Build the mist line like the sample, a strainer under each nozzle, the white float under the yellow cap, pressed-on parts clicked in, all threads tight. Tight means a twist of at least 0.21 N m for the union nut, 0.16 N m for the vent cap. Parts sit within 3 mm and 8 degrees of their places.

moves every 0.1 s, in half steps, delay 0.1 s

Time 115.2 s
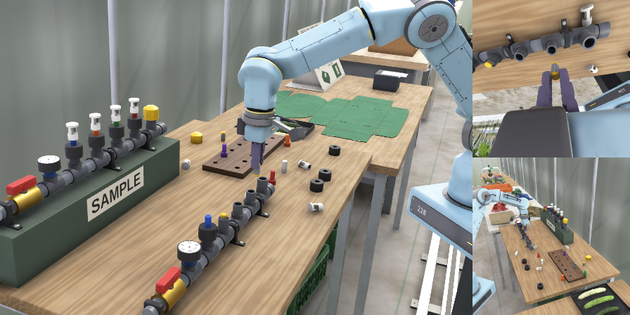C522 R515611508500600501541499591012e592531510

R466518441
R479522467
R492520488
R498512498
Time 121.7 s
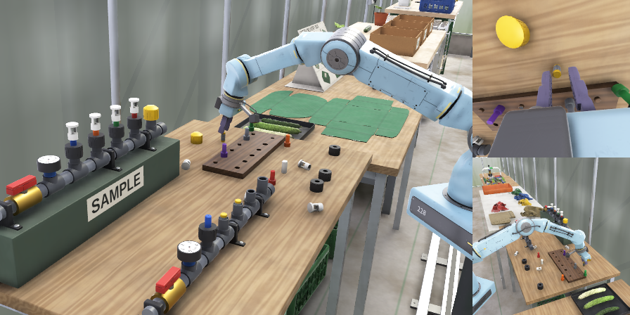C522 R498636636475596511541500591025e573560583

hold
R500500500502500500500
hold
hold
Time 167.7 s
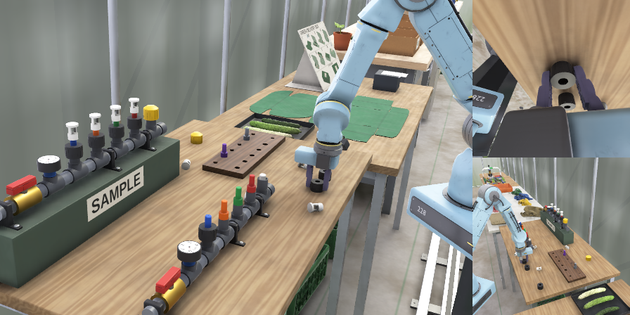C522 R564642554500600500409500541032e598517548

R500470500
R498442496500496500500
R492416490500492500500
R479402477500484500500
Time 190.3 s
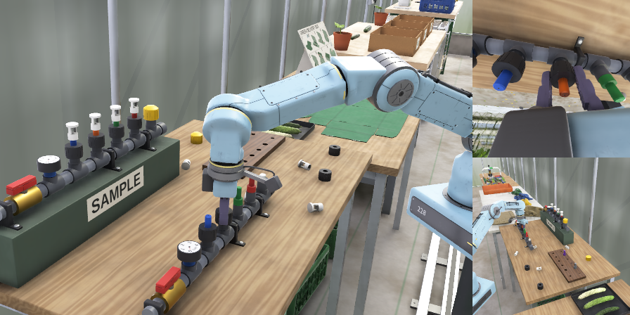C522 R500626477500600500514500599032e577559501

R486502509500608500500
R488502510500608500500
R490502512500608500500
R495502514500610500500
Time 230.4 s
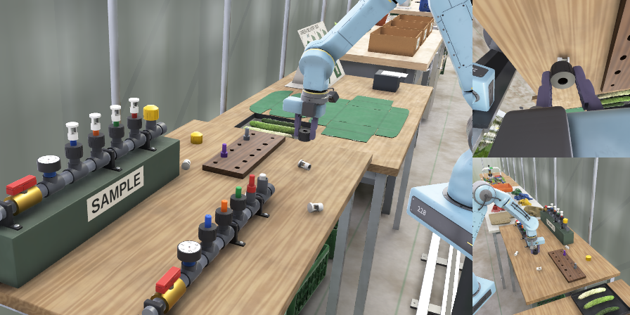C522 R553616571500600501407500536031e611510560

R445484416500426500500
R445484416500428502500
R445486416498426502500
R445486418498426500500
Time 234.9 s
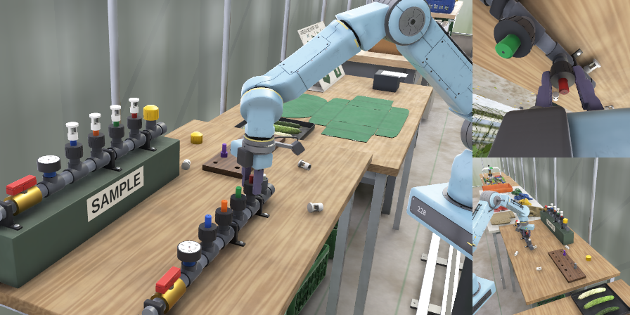C522 R516625509499600500467500594031e585532522

R486502501500616498500e500518454
R486502503500614500500
R486502507500616500500
R488502508500614498500
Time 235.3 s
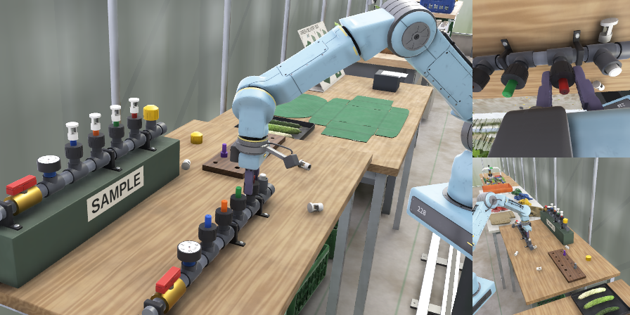C522 R513625509500600500552500586031e586536513

R490502512500614500500
R492502512500616500500
R497502514500614500500
R499502514500616500500
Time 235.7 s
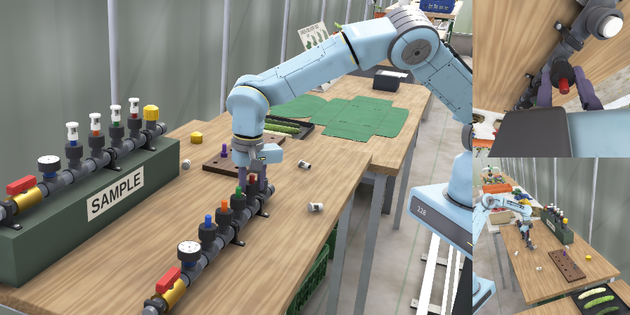C522 R511625512500600500597500526031e586539508

R503502514500614500500
R505502514500614500500
R508502512498616500500
R510502510500614500500
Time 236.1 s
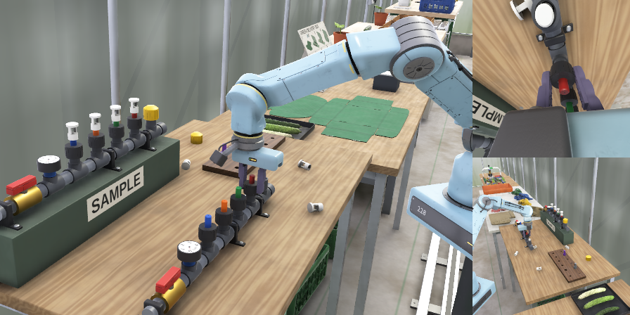C522 R512625515500600500581500442031e586543501

R512502508500614500500
R514502503500614500500
R514502501500604500500
R512502500500592500500
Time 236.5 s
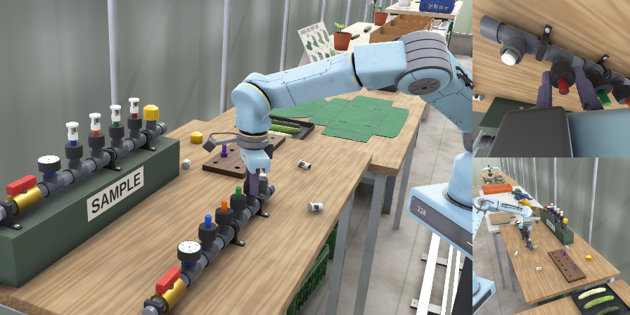C522 R515625517500600500509500400031e588548492

R508500498500562500500
R502500498500526500500e501514486
hold
hold
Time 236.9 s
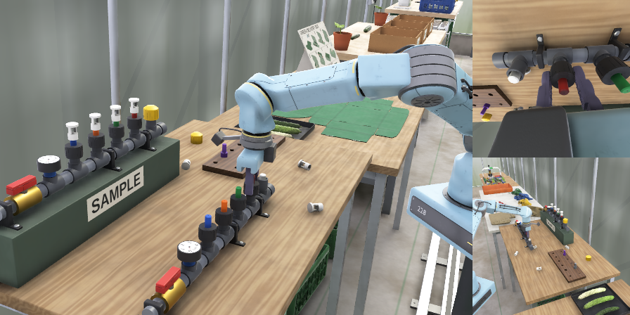C522 R516625516500600500472500404031e590553487

R500500500500500500500
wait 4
R500500500500500500511
hold
hold
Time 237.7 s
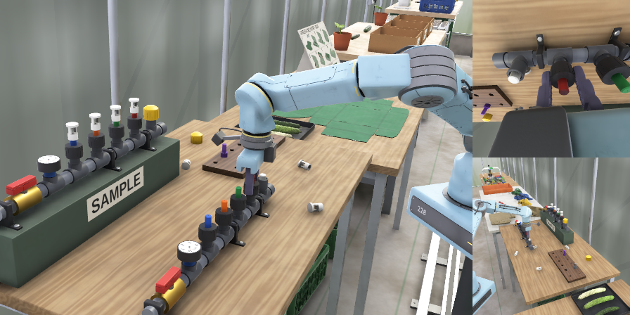C522 R516625516500600500471500404034e590553486

hold
R498500502500484500500
R492500506500452500500
R488500506498424500500
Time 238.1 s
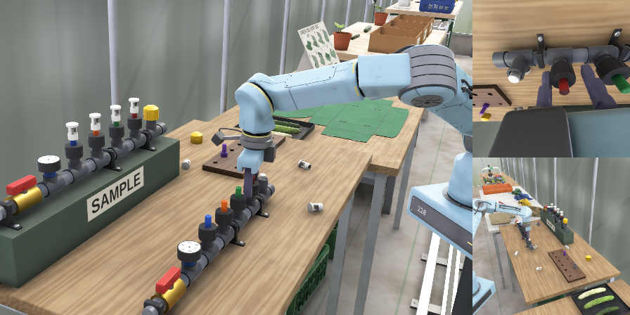C522 R516625517500600500476501403042e590552487

R486500503500406500500
R484500495500396500500
R484500491500392500500
R486500491500392500500
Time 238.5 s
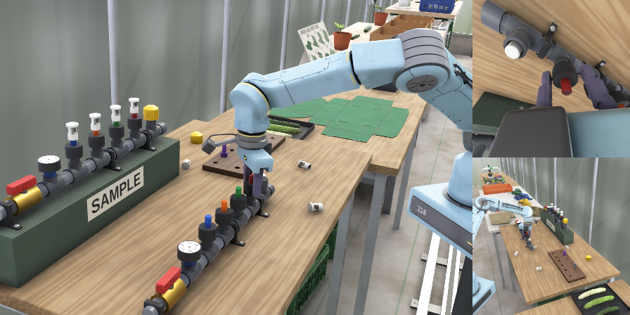C522 R513626517500600500552500414042e587546497

R489500486500392500500
R491500484500390500500
R495500484500390500500
R499500482500392500500
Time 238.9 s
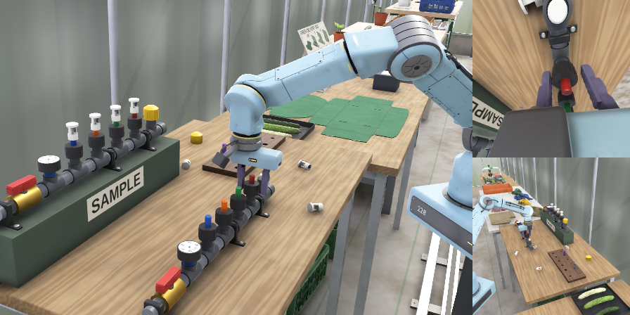C522 R511626514500600500596500471042e585542503

R503500482500392500500
R507500484500392500500
R509500486500392500500
R512498488500392500500
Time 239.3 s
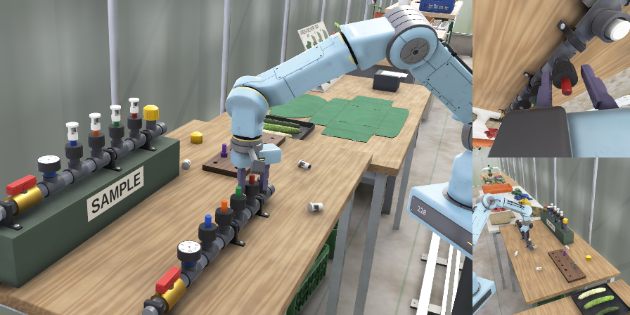C522 R512626510500600500580500560042e585538511

R516500491500390500500
R518500493500390500500
R518500497500392500500
R516498501500392500500
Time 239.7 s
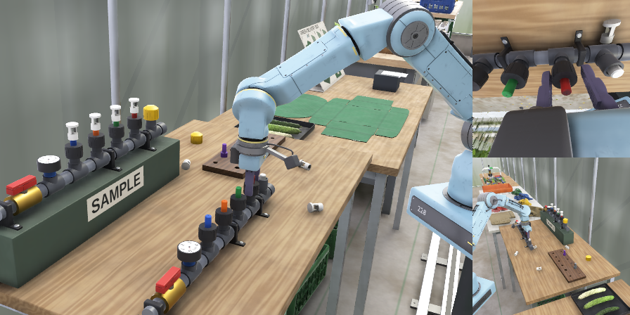C522 R514626508500600500519500598042e585534517

R518500505500392500500
R516500507500392500500
R514500511500392500500
R511500514500392500500
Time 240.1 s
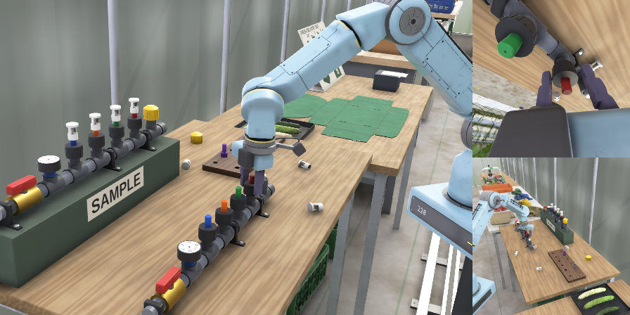C522 R518625509500600500440500580042e585531525

R507500516500392500500
R505500518500392500500
R501500518500392500500
R497500518500392500500
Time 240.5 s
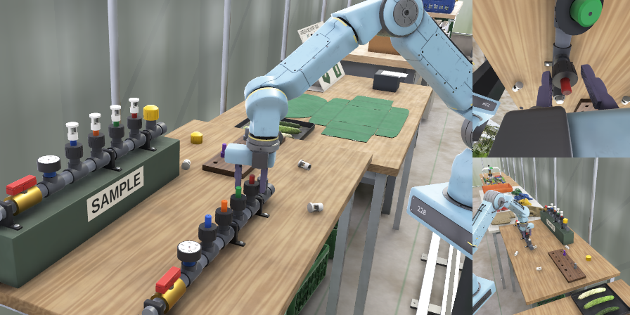C522 R520625512500600500400500509042e584530535

R495500516498392500500
R491500514498392500500
R487500515500394500500
R486502511500400500500
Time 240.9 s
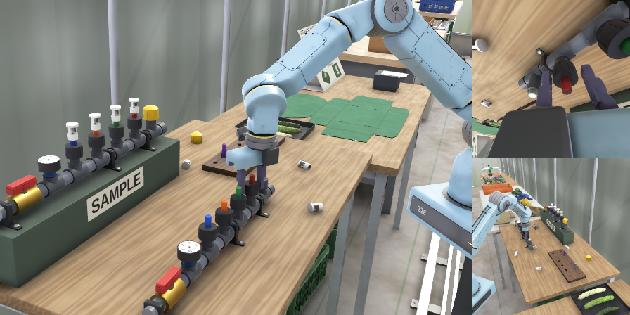C522 R519625516500600500426500432042e582532544

R488500506500410500500
R490500504500432500500
R494500500500466500500
hold
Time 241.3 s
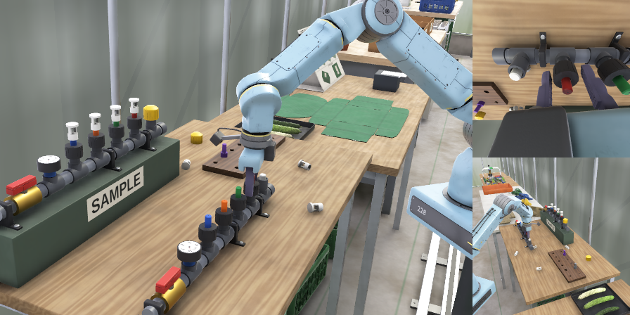C522 R516625517500600500483500401042e579535550

hold
hold
R500500500500500500485
hold
hold
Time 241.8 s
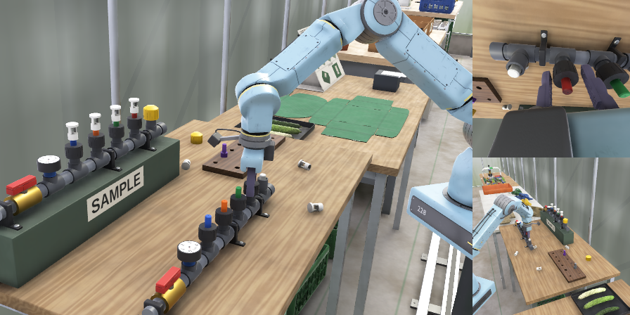C522 R516625517500600500487500401042e579535550

hold
R500500506500500500491
hold
R502500506500512500500
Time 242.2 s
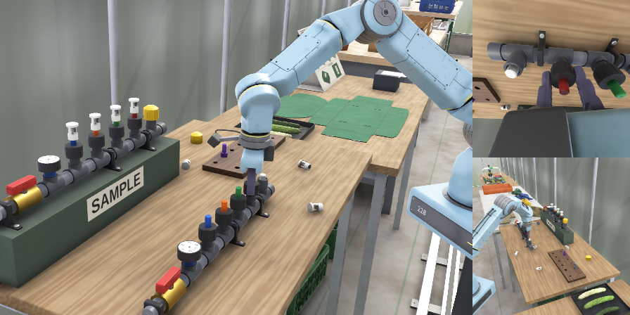C522 R516625516500600500488500401032e579535550

R506502502500542500500
R508502498500572500500
R510502494500592500500
R510502492500602500500
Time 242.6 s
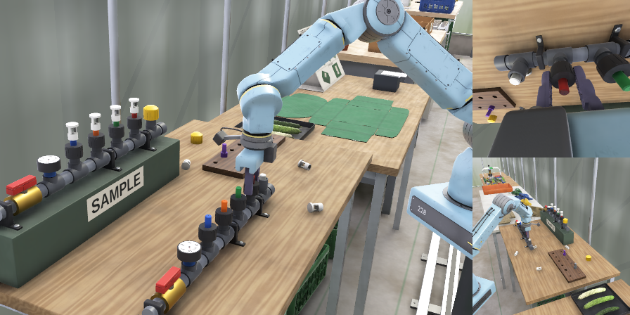C522 R517625516500600500459500409032e580534547

R508502490500606500500
R506502490500608500500
R504502488500608500500
R500502488500610500500
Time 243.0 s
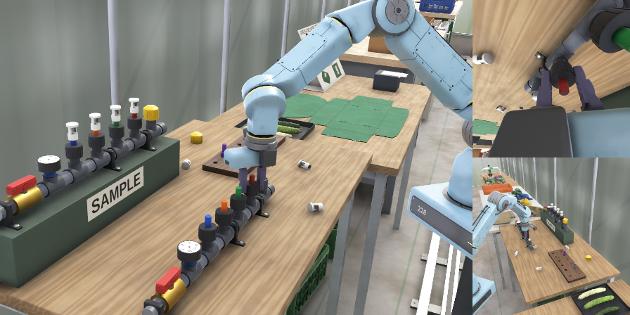C522 R519626514500600500406500465031e583531540

R498502488500610500500
R496502488500610500500e508500452
R492502488500608500500
R490502490500608500500
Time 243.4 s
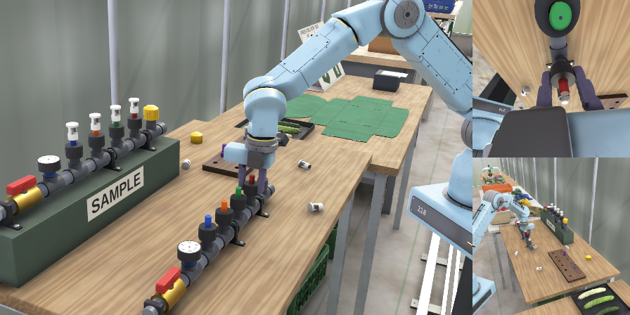C522 R519626511500600500411500546032e585530530

R488502494500608498500
R488502496500610498500
R486502499500608500500
R486502501500608500500
